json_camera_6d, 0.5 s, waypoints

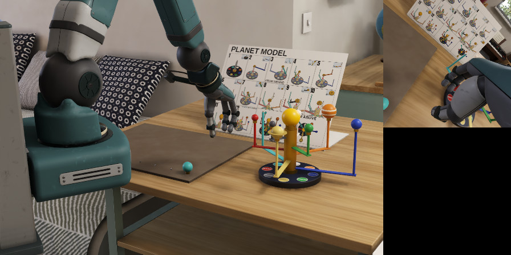R 72 4 1447, 3 96 28, 66 -23 72, 43, tips 15 18 124, 24 76 125, 6 76 125. Base. Camera 1372, -3 -96 -29
{"arm": {"position": [0.072, 0.004, 1.447], "rotation": [-0.754, -0.166, 0.635, 0.656, -0.229, 0.719], "gripper": 0.043, "thumb": [0.015, 0.018, 0.124], "index": [0.024, 0.076, 0.125], "middle": [0.006, 0.076, 0.125]}, "base": [0.000, 0.000, 0.000]}

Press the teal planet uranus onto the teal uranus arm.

{"arm": {"position": [-0.013, 0.062, 1.485], "rotation": [-0.860, -0.126, 0.494, 0.510, -0.258, 0.821], "gripper": 0.043, "thumb": [0.015, 0.017, 0.124], "index": [0.024, 0.076, 0.125], "middle": [0.006, 0.076, 0.125]}, "base": [0.000, 0.000, 0.000]}
